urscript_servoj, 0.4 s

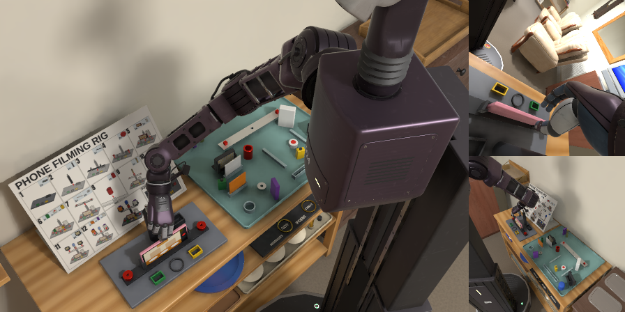R joints 20 40 -46 69 89 -52 -108, 418 -207 138, 26 -1 -97, -14 99 -5, 25, tips 12 20 105, 19 58 106, 5 57 105, -8 34 55, -17 33 50. Torso joints 926. Base. Camera 334 465 1184, -11 -64 -76, -99 17 -1
servoj([0.3526, 0.7017, -0.7950, 1.1995, 1.5600, -0.9048, -1.8890])
rq_move(177)
set_thumb([0.012, 0.020, 0.105])
set_index([0.019, 0.058, 0.106])
set_middle([0.005, 0.057, 0.105])
set_ring([-0.008, 0.034, 0.055])
set_little([-0.017, 0.033, 0.050])
set_torso([0.926])
set_base([0.000, 0.000, 0.0000])

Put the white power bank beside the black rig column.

servoj([0.2596, 0.7804, -0.7506, 1.3909, 1.4676, -0.7382, -1.4764])
set_thumb([0.012, 0.021, 0.104])
set_index([0.019, 0.057, 0.106])
set_little([-0.018, 0.033, 0.049])
set_base([0.000, 0.000, -0.0001])
